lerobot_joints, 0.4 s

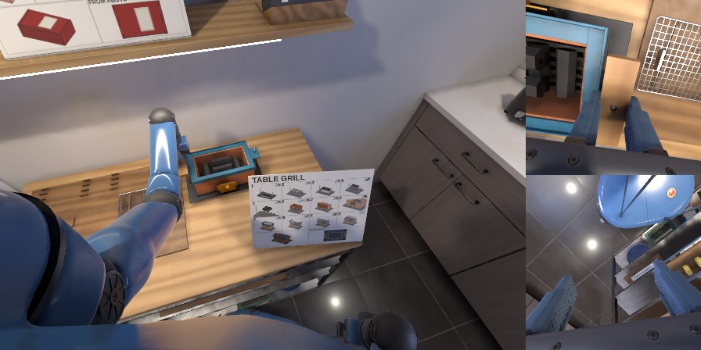R joints -1 -44 143 0 -99 1, 175 -214 988, 0 0 -100, 0 100 0, 94. L joints 26 37 63 0 -101 5, 590 464 1019, 0 -1 -100, -51 86 0, 31. Torso joints 822. Base. Camera 101 18 1739, 57 14 -81, 24 -97 0
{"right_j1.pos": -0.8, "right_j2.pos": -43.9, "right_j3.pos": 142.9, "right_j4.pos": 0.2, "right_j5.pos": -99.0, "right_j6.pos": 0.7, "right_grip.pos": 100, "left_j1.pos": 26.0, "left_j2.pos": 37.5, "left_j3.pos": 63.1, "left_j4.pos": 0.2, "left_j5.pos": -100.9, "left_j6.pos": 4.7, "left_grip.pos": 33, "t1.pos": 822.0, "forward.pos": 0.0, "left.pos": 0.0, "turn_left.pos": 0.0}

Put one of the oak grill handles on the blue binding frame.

{"right_j1.pos": -0.7, "right_j2.pos": -43.9, "right_j3.pos": 142.9, "right_j4.pos": 0.2, "right_j5.pos": -99.0, "right_j6.pos": 0.7, "right_grip.pos": 100, "left_j1.pos": 26.0, "left_j2.pos": 37.2, "left_j3.pos": 61.5, "left_j4.pos": 0.2, "left_j5.pos": -99.1, "left_j6.pos": 4.8, "left_grip.pos": 23, "t1.pos": 822.0, "forward.pos": 0.0, "left.pos": -0.1, "turn_left.pos": 0.0}
